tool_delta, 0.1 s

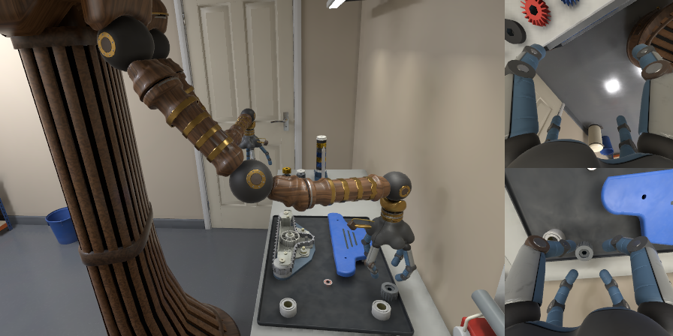R 376 672 787, 0 100 0, 85 0 52, 73, tips 0 -46 179, 47 0 178, 0 47 179, -47 0 179. L -46 631 1651, 0 100 0, 17 0 -99, 195, tips 0 110 179, 110 0 179, 0 -110 179, -110 0 179. Base. Camera 775, -2 37 93, 100 6 0

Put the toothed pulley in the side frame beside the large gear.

R493502505500500518499t500500500i500500500m500500500r500500500 L500500500500500500500 B500500500
